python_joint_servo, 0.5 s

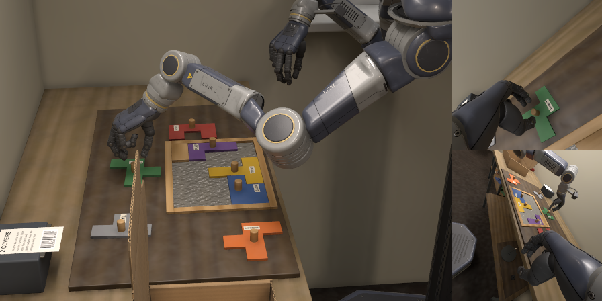R joints 90 35 -68 122 73 -103 -42, 334 -240 934, 0 0 -100, 49 87 0, 28, tips 15 26 124, 24 68 126, 6 68 126, -10 40 66, -21 39 60. L joints 19 60 -63 65 26 -72 47, 663 129 887, -1 0 -100, -99 -16 1, 29, tips 15 -25 124, 23 -69 125, 6 -69 125, -10 -40 66, -21 -39 60. Torso joints 576. Base. Camera 270 1472 1650, 12 -87 -48, -99 -13 0
right.servo_j([1.567, 0.603, -1.195, 2.137, 1.281, -1.802, -0.739])
right.gripper.move(0.028)
right.move_thumb(0.015, 0.026, 0.124)
right.move_index(0.024, 0.068, 0.126)
right.move_middle(0.006, 0.068, 0.126)
right.move_ring(-0.010, 0.040, 0.066)
right.move_little(-0.021, 0.039, 0.060)
left.servo_j([0.339, 1.055, -1.106, 1.137, 0.447, -1.262, 0.826])
left.gripper.move(0.029)
left.move_thumb(0.015, -0.025, 0.124)
left.move_index(0.023, -0.069, 0.125)
left.move_middle(0.006, -0.069, 0.125)
left.move_ring(-0.010, -0.040, 0.066)
left.move_little(-0.021, -0.039, 0.060)
torso.move(0.576)
base.move(0.000, 0.000, 0.000)

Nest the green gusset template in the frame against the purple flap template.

right.servo_j([1.566, 0.604, -1.195, 2.136, 1.281, -1.802, -0.739])
right.move_thumb(0.016, 0.026, 0.124)
left.servo_j([0.332, 1.037, -1.114, 1.115, 0.424, -1.235, 0.838])
left.gripper.move(0.024)
left.move_thumb(0.015, -0.029, 0.124)
left.move_index(0.023, -0.065, 0.125)
left.move_middle(0.006, -0.065, 0.125)
